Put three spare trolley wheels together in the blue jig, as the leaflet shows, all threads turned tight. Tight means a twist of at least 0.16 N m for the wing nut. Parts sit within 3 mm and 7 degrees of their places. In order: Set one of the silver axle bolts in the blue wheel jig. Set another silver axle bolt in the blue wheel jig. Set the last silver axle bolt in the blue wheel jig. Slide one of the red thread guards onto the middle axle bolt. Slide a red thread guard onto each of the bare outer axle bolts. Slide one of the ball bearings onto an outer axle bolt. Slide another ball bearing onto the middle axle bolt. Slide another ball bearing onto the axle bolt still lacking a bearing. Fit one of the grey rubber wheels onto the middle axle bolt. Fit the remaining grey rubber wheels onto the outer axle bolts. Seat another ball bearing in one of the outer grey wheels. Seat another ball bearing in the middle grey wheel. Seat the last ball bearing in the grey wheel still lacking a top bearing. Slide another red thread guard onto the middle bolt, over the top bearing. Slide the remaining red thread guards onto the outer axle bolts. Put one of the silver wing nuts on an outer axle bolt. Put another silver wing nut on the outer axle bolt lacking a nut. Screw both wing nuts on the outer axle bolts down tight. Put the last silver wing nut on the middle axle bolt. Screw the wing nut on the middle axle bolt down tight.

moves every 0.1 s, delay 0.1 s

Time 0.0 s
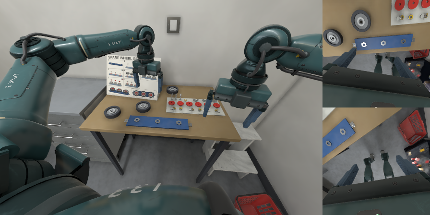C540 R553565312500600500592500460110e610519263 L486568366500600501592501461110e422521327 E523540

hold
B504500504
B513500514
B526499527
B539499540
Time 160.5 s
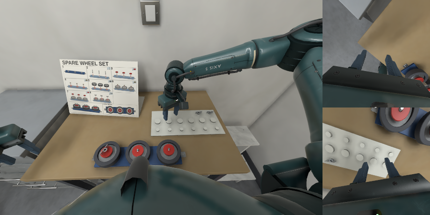C545 R516596335500600500414500449048e581517315 L383597288500600500584500554055e367539214 E490545

R557500533500518500500e536503482
R557501532500516500500
R556501532501515499500
R551507530501512499500
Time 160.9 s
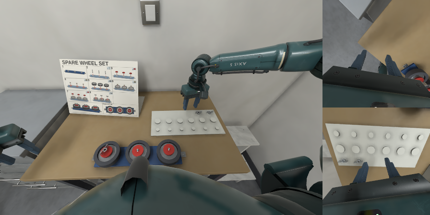C545 R541596350500600500404499474048e598519308 L383597288500600500584500554055e367539214 E490545

R543514525500509500500
R527518515500506500500
R511519506
R501512502
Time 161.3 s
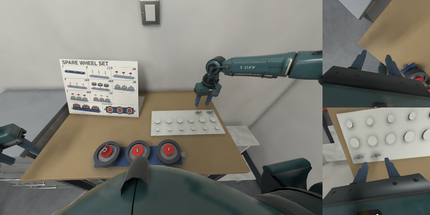C545 R557602358499600500401499486048e604524304 L383597288500600500584500554055e366539214 E490545

R499504500
hold
R500500500
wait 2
R500506500500501500500
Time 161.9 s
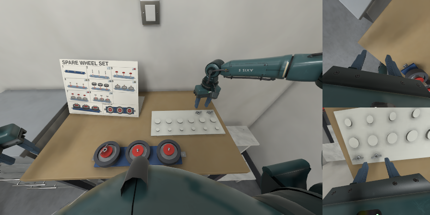C545 R557604358500600500401500485048e604526305 L383597288500600500584500554055e367539214 E490545

R500513500
R500519500e496504504
R500522500
R500519500
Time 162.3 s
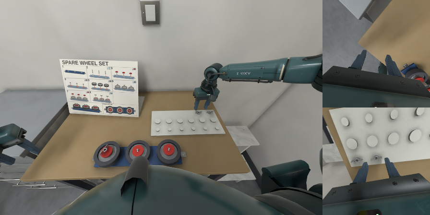C545 R557609358500600500401500486048e603527306 L383597288500600500584500554055e367539214 E490545

R501514500
R500507500
hold
R500500500
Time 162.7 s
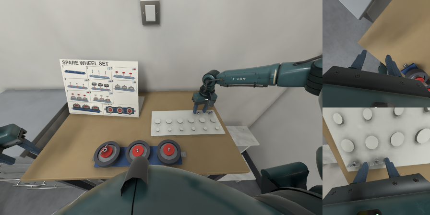C545 R557615358500600500401500486048e602530307 L383597288500600500584500554055e367539214 E490545

hold
R500500500500501500460 L500500500500500500493
R500500500500501500460
R500500500500500500460
R500500500500499500461
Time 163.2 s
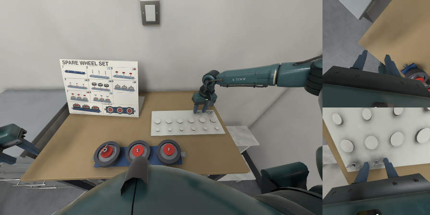C545 R557615358500600500401500487039e602530307 L383597288500600500584500554048e367539214 E490545

R500498500 L501500500
R500490500 L507498501
R500480500500498500500 L515495502500497500500
R499467499500484500500 L524495503500484500500
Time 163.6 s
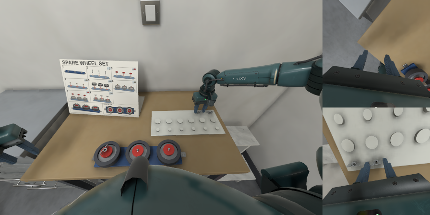C545 R557614358500600500401500486038e603529307 L384597289500600500584500554048e367539215 E490545

R497458497500468500500 L530496504500470500500
R490461489500457500500 L530497504500460500500
R483471480500451500500e502487495 L527498504500456500500
R479484475500449499500 L524498504501455500500
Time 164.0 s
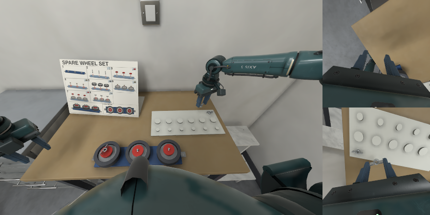C545 R555598356500600500415500447038e605524303 L396595290500600500557500582048e366538220 E490545

R477492474500448500500 L523498503501454500500
R478498475499448500500 L521499502500454500500
R479500475499448500500e497498502 L521499503500453500500
R479500476500448500500e496497503 L520498503500453500500e502493515
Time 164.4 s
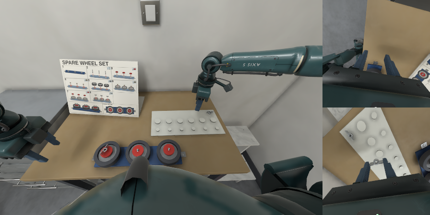C545 R546593345500600500478500402038e605522303 L406594291500600500492500600048e366536227 E490545

R480500477500448501500e496499503 L519498502500454500500
R481501477500448501500e493501505 L519498503501454500500
R481500477500448500500e494500505 L520499503501454500500
R480500477500449500500e490499507 L519499503500454500500
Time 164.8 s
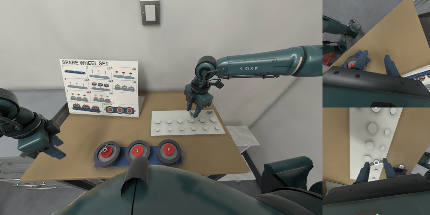C545 R537593335500600500555500416038e603521305 L415593292500600500429500571048e366533234 E490545

R480500477500448500500e490499507 L519499502500454499500
R480500477500448500500e489500508 L520498502500454499500
R480500476499448500500e487500509 L520498503500454500500
R479500476499449500500e484499510 L520499503501454500500
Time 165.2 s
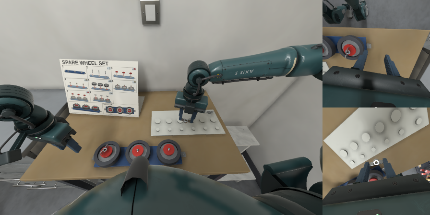C545 R528593325500600501598500480038e599521308 L423593293500600500400500508048e368531242 E490545

R478500474500449501500e481500510 L521499503501454500500
R476500472500448501500e479499511 L523498503500454500500
R475501471500448500500e475498512 L525498503500454500500
R474503469500451500500e470500513 L528498504500455499500
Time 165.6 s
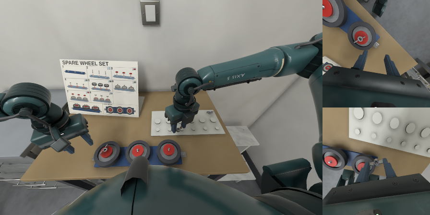C545 R518593313500600500583500555038e590520312 L433592294500600500418500443048e371528252 E490545

R474506468500456500500e467502513 L529497504500458499500
R481510477500470501500 L524497503500471500500
R489513488499485501500 L518499502500486500500
R496509495 L510500501500495500500
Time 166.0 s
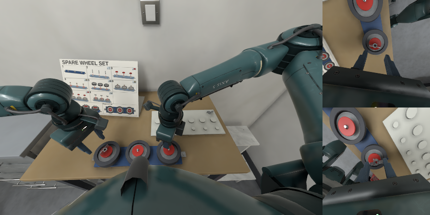C545 R507596301500600501534499594038e577521318 L444591296500600500463500407048e377525263 E490545

R499503499500499500500
hold
hold
hold
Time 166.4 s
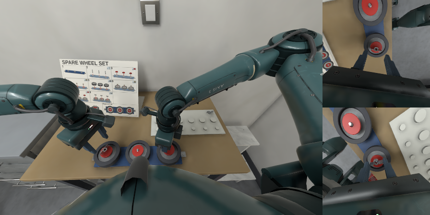C545 R506598300500600500530500596038e576522319 L447591296499600500467500406048e378525266 E490545

hold
hold
R504501499 L500505501
R508504498 L500512501500501500500
R507507498 L500518500
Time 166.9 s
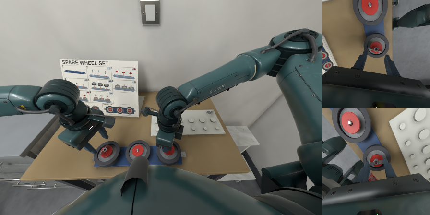C545 R507598300500600500530500595038e576522318 L447593296500600500467500406048e378525266 E490545

R504508499500502500500 L500520500500501500500
R502505500500508500500 L500517500
R500502500500518500500 L500513500
R500501500500535500500e499498500
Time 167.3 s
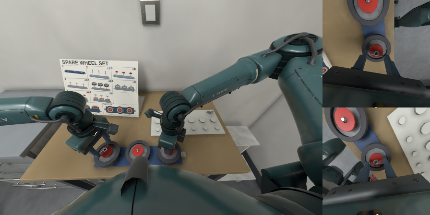C545 R509601299500600500538500592038e578524318 L447600296500600500465500406048e379529267 E490545

R500501500499549499500
R500501500499555499500 L500500500
R500501500500556500500
R500501500500556500500e501499500
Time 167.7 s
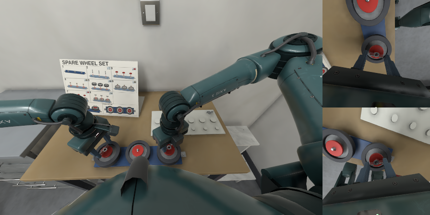C545 R509601299500600500590500543038e578524318 L447602296500600500465500406048e379530268 E490545

R500501500500556500500
R499501500500556500500
R499501500500557500500e499498500
R499501500500557501500
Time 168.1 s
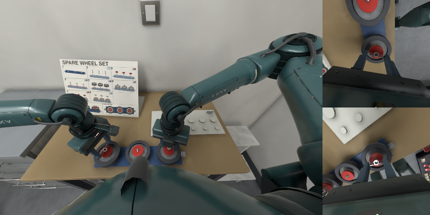C545 R509601299501600500592499461038e578524318 L447602296500600500465500406048e379530268 E490545

R499501500500556501500
R499500500500556500500
R499500501500556500500e499498500
R499501501500556500500
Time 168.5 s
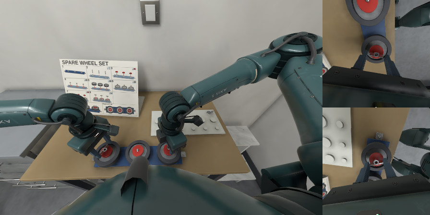C545 R509601299501600500531500405038e578524318 L447601296500600500465500406048e379530268 E490545

R499501501500557500500
R500501501501556500500e500499500
R500501501501556500500
R500501500500557500500
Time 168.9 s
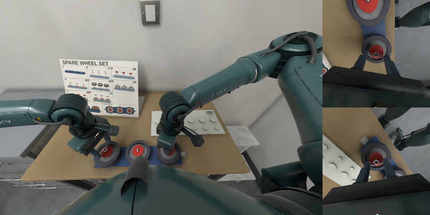C545 R509601299500600500449500414038e577523318 L447602296500600500465500406048e379530268 E490545

R500501501500556499500e498497500
R500501500500556499500
R500501500500552500500
R500501500500533500500
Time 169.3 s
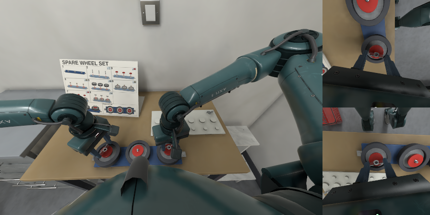C545 R509601299501600500402501481038e577522318 L447601296500600500465500406048e379530268 E490545

R500501500500512500500
hold
hold
R500501500500499500510
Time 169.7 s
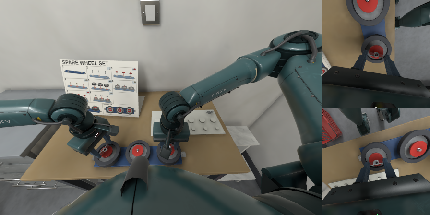C545 R509601299501600500400501501038e577523318 L447601296500600500465500406048e379530268 E490545

R500501500500499500508
hold
hold
R500499500500496500500
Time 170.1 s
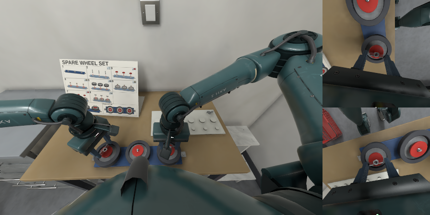C545 R509601299501600500400501500046e577523318 L447601296500600500465500406048e379530268 E490545

R500499500500475500500
R500500500500453501500e500499499
R500500500500443501500
R500500500500441500500
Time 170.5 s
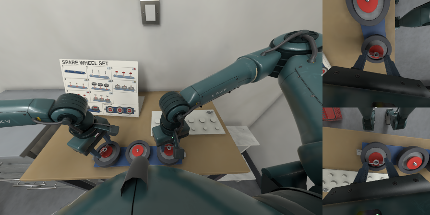C545 R509601299500600500411500455046e577523318 L447601296500600500465500406048e379530268 E490545

R500500500500440500500
R500500500500441501500e501500500
R500500500500441501500
R500500500501441500500
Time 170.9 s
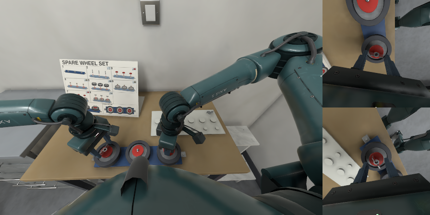C545 R509601299500600500480500402046e578524318 L447602296500600500465500406048e379530268 E490545

R500500500500441500500e500499500
R500500500500440500500
R500499500500440501500
R500499500500441501500e500500499
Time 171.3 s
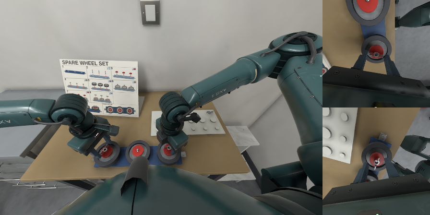C545 R509601299500600500565500424046e577524318 L447602296500600500465500406048e379530268 E490545

R500500500500441500500
R500500500500445500500
R500500500500466500500
R500500500500488500500
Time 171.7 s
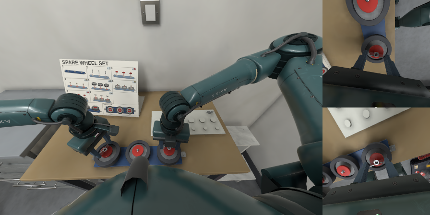C545 R509601299500600500600500495046e578524318 L447601296500600500465500406048e379530268 E490545

hold
hold
R500500500500500500460 L500500500500500500460
R500500500500500500460 L500500500500500500460
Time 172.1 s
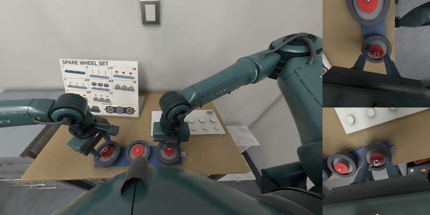C545 R509601299500600500600500500046e578524318 L447601296500600500465500406047e379530268 E490545

R500500500500500500460 L500500500500500500460
R500500500500501500490 L500500500500500500490
R500500500500505500490 L500500500500504500490
R500500500500525500490e500498500 L500500500500525500490
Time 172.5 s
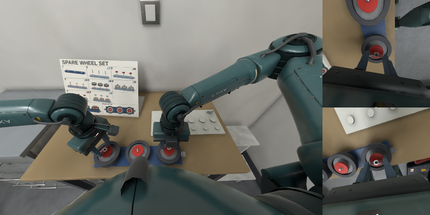C545 R509601299500600500600500499038e578524318 L447601296500600500465500406038e379530268 E490545

R500500500500547500500 L500501500500547500500
R500500500500557500500e499498500 L500501500500558500500e500498499
R500500500500559500500 L500501500500559500500
R500501500500559500500 L500501500500559500500
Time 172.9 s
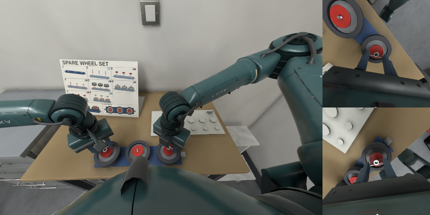C545 R509601299500600500576500435038e578524318 L447602296500600500413500451038e379530268 E490545

R500501500500559500500e499498500 L500501501500560500500e501498500
R499501500499559500500 L500501501500559500500
R499501500499560500500 L500501500500559500500
R500501501500559500500e500499500 L499501500500559500500e500499499
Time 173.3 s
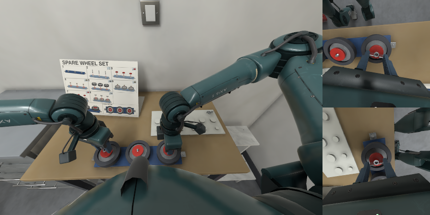C545 R509601299500600500497500400038e577523318 L447602296500600500407500538038e379529268 E490545

R500501500500559500500 L499501501500559500500
R500501500500559499500 L499501501501559500500
R500501500499559499500e499499500 L500501501501560500500e500498500
R500501500499559500500 L500501501501559500500
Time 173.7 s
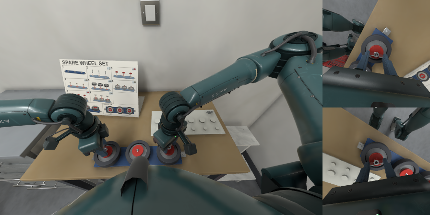C545 R509601299501600500420501440038e577523318 L447602296501600500472501596038e379529268 E490545

R500501500500556500500 L500501501501555501500
R499501500500535500500 L500501501501534500500
L500501501501513500500
hold
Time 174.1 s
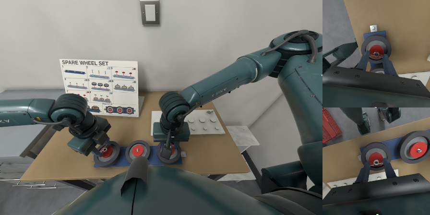C545 R509601299501600500400501500038e577523318 L447601296500600500534500594038e379529268 E490545

hold
R500501500499500501510 L500501502500499500510
R500501500499500501508 L500501502500499500508
R500500501
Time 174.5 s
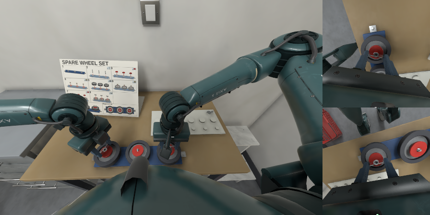C545 R509601299500600500400500501047e577523318 L447602296500600499535501594046e379529268 E490545

hold
R500500500501496500500 L500499499501496500500
R500500500501477500500 L500500500500478500500
R500500500500458500500e499498500 L500500500500459500500e500498500
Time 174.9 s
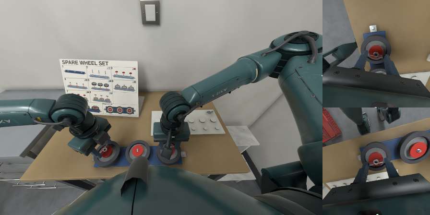C545 R509601299500600500400500494046e578523318 L447602296500600500529500596046e379529268 E490545

R500500500500449500500 L500500500500450500500
R500500500500447500500 L500500500500449500500
R500500500500447501500e500500500 L500500500500448500500e499500499
R500500500500447501500 L500500500500448500500
